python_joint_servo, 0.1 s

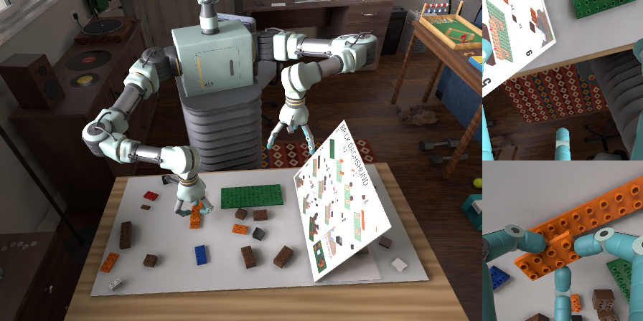R joints 77 40 -87 101 -135 105 103, 494 -196 52, 0 0 -100, -28 96 0, 33, tips 0 -27 132, 19 10 131, -21 13 132. L joints 102 42 -95 120 -115 108 -47, 421 175 202, 0 0 -100, 0 -100 0, 142, tips 0 82 147, 71 -41 147, -71 -41 147. Torso joints 353. Base. Camera 1195 -185 906, -71 16 -68, 27 96 -5
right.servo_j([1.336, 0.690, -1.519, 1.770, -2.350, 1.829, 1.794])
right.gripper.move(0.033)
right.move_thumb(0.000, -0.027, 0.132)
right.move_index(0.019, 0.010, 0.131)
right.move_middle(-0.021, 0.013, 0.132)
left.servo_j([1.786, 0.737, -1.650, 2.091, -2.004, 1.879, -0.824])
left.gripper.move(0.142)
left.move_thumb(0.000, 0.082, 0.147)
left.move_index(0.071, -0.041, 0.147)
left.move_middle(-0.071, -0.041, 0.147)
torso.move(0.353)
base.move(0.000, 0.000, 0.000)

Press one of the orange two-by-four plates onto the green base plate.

right.servo_j([1.322, 0.560, -1.522, 1.884, -2.409, 1.894, 1.991])
right.gripper.move(0.018)
right.move_thumb(0.000, -0.023, 0.130)
right.move_index(0.018, 0.010, 0.130)
right.move_middle(-0.018, 0.008, 0.129)
